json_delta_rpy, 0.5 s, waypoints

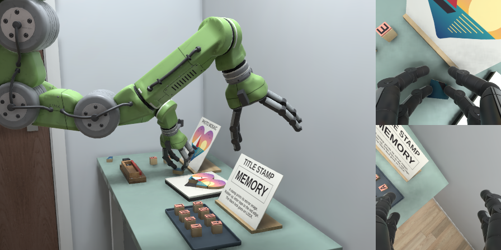R 588 -303 1089, 48 5 -88, 74 -56 37, 126, tips 18 -74 147, 18 74 147, -18 74 147, -18 -74 147. L 563 331 844, 32 35 -88, 73 -68 0, 27, tips 18 22 147, 18 -22 147, -18 -17 149, -18 18 149. Base. Camera 103 -1279 1337, 29 94 -21, 96 -29 -2

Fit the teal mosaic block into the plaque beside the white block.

{"right": {"position": {"x": -0.4, "y": -0.1, "z": 0.2}}, "left": {"position": {"x": -2.2, "y": -68.4, "z": 46.9}, "rotation": {"roll": -0.1, "pitch": -0.1, "yaw": 8.5}, "thumb": {"thumb_x": 0.0, "thumb_y": -0.4, "thumb_z": -0.1}, "index": {"index_x": 0.0, "index_y": -0.2, "index_z": -0.4}, "middle": {"middle_x": 0.0, "middle_y": 16.2, "middle_z": -5.7}, "ring": {"ring_x": 0.0, "ring_y": -16.2, "ring_z": -6.3}}, "base": {"forward": 0.0, "left": 0.1, "turn_left": 0.0}}
